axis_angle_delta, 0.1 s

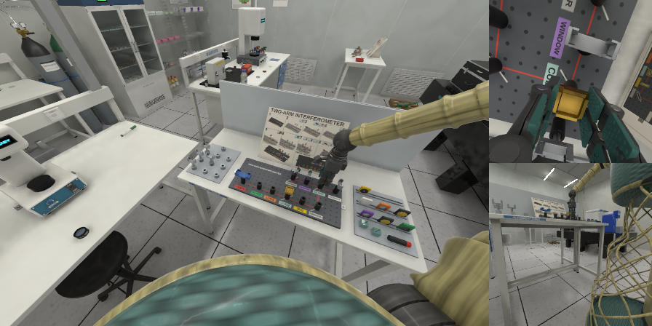R 586 -454 943, 0 0 -100, 86 -51 0, 35. Base. Camera 131 -10 1558, 70 -8 -71, -12 -99 0

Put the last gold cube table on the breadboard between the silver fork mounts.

position: 0.0 -0.1 0.0; rotation: -0.99 0.15 0.01 0.5; gripper: 5.2
base: 0.0 0.0 0.0
